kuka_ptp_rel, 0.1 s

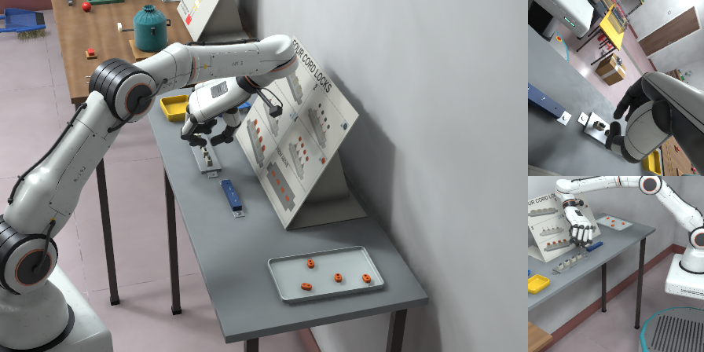R joints -9 41 63 -99 -129 73, 612 222 65, 8 31 -95, -92 39 6, 0, tips 24 52 154, 26 81 157, 9 61 105, -14 57 94, -30 55 84. Torso joints 342. Base. Camera -268 -1226 1077, 49 68 -55, 82 -58 1

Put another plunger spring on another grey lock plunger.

PTP_REL {A1 1.27, A2 -2.00, A3 3.44, A4 0.39, A5 4.01, A6 0.15}
